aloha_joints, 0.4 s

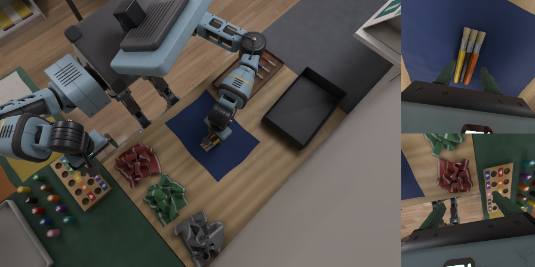R joints 34 115 29 126 -52 97 -135, 336 -351 239, 0 0 -100, 0 -100 0, 110. L joints 126 18 -93 93 93 -88 -17, 512 38 36, -1 -1 -100, -100 4 1, 58. Torso joints 307. Base. Camera 701 -241 1004, -23 23 -94, 70 71 0
[2.196, 0.319, -1.615, 1.628, 1.619, -1.533, -0.304, 0.53, 0.599, 2.004, 0.503, 2.204, -0.916, 1.685, -2.359, 1.00, 0.307, 0.000, 0.000, 0.000]

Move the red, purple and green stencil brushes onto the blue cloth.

[2.205, 0.321, -1.606, 1.628, 1.628, -1.545, -0.306, 0.53, 0.599, 2.004, 0.503, 2.204, -0.916, 1.685, -2.359, 1.00, 0.307, 0.000, 0.000, 0.000]
